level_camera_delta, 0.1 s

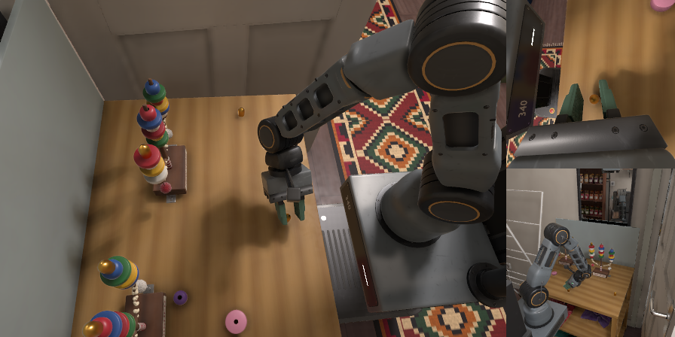R 122 663 215, 19 70 -68, -96 1 -26, 29. Base. Camera 716, 5 90 44, 100 -6 0

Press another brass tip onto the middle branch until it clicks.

R498516500500500500500
